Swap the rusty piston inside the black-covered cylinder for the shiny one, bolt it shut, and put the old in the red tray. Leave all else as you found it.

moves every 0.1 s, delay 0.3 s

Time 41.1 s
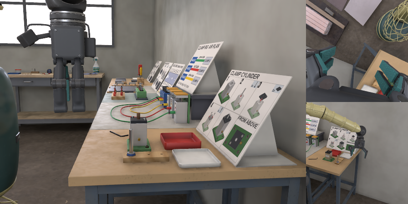C509 R460521380500600500475500597112e378420457

hold
B500500495
B500500482
R499500499 B500500465
R498500498 B500500450
B500500440
R499499500 B500500434
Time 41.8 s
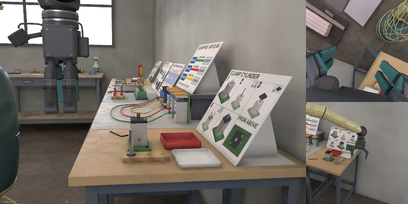C509 R451521370500600500482500598112e375420454

R499499500 B500500434
B500500440
B500500451
R501500502 B500500466
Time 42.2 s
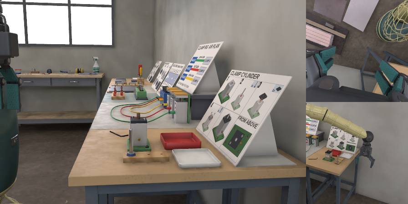C509 R426521349500600500499500600112e366420444

B500500484
R503499502
hold
hold
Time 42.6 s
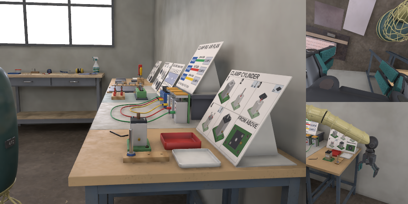C509 R410521339501600500510500600112e359420439

R499500500
hold
hold
hold
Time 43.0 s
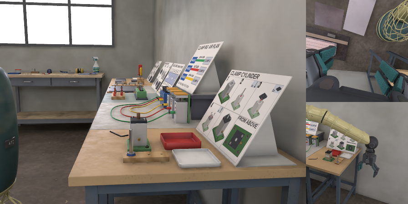C509 R411521339500600500510500600112e360420440

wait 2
R502501502
R506503506501501501500e501500498
R510506510502502502500e501500496
R514509514503502503500e502501494
R518512518504502503500e503501493
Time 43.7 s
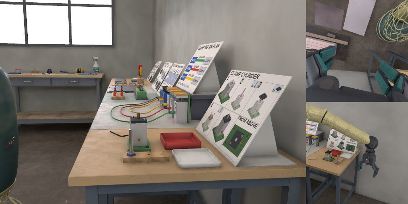C509 R411521340500600500510500600112e360420440

R521514523504503504500e504501491
R524515528504504505500e504501490
R526516533504504506500e504502488
R527516537505504507500e504502487
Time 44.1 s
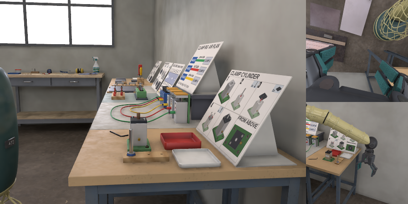C509 R418525346496600505513496599112e362421437

R526516541504505508500e504502485
R526516545503505508500e504502484
R525515550503505508500e504502483
R524513553502505508500e504503482
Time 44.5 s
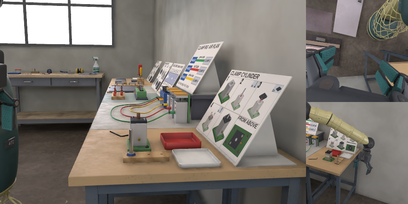C509 R430533361486598511521492598112e364422432

R521511554501505509500e504504482
R519508556500505509500e504504481
R517506557499506508500e504504480
R515504556498506506500e503504479
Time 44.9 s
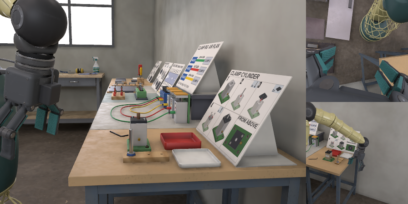C509 R442539385472595515530494595112e367423426

R513501555498505505500e502505477
R512499554499506503500e502505475
R510497552499506501500e502506474
R509495550499507500500e501506473
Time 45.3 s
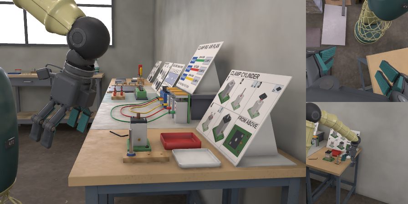C509 R448541407464592514537500593112e369425419

R508492547500507499500e501507473
R506490544500507498500e501508474
R504488541501507498500e500508475
R502487537501506498500e500507477
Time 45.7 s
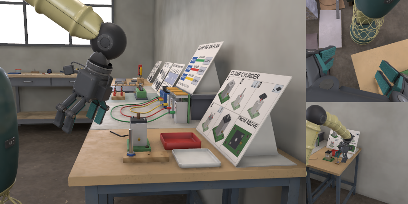C509 R453539431464592515547504588112e370427409

R502487532501506498500e500507479
R501488527502506498500e500506482
R500488523502505498500e499505484
R499490518501504498500e499505487
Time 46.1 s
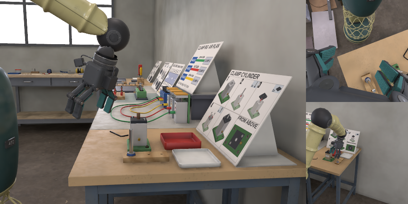C509 R454534447468593517555503584112e370430401

R499492513501503499500e500504490
R499495509e500503493
R500497504
R500499502
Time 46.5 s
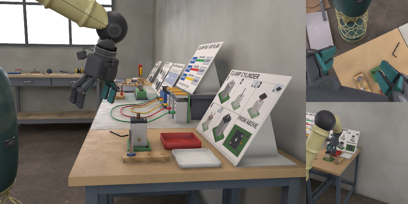C509 R454530456472594520560501580112e369432396

hold
hold
hold
R501504508501501500500
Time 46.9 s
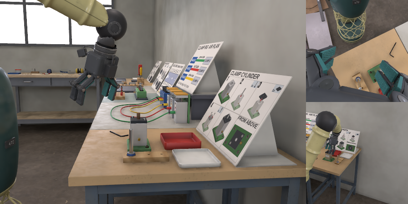C509 R454529457472594521560500580112e370432395

R502508517501503501500
R505515531501504502500
R507520542502505503460
R507524549503506503460e531504523
R508526552504507503460e532506524
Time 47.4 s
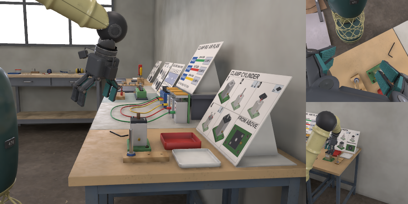C509 R455531462472593522562500578112e374432400

R508526553504508503460e532508526
R508526553504508503460e531509527
R507526553504507502473e531510527
R507526552504507502500e531512527
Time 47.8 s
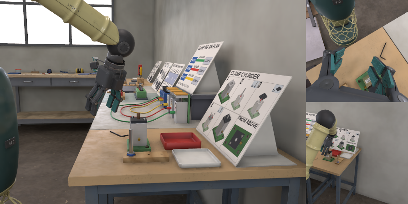C509 R459543486469590530570501571057e388434411

R507525551504507502500e529514526
R507523546504507502500e527514524
R505517535503505501500e520511517
R504511523502503501500
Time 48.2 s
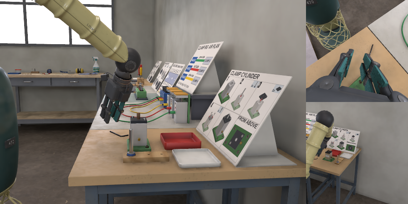C509 R462555508469587537577500564030e401439424

R501505511502502500500
hold
hold
R500500500
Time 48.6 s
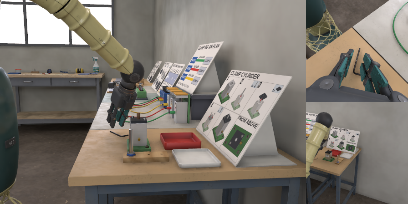C509 R464560519469586541580500560030e408443430

hold
hold
hold
R501502500500500500486
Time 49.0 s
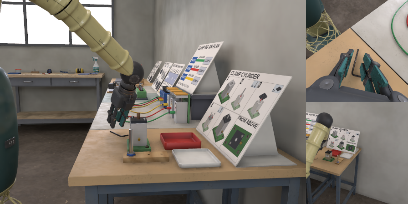C509 R464560519470586542580499560030e408443429

R501505500
R501509500
R500512499
R501513499
R501513500
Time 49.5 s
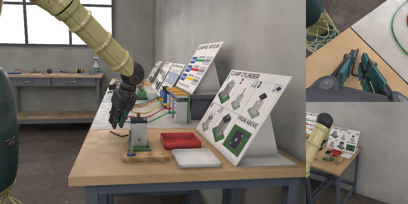C509 R465562519470586542580499560016e409444429

R501510500
R500507500499500500500
R500505500
hold
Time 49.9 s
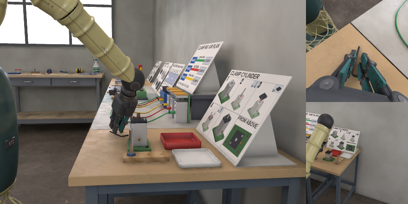C509 R465567519469586542580500560016e412446430

R499504500
hold
hold
R499504500500500501492
R500504500500500501492
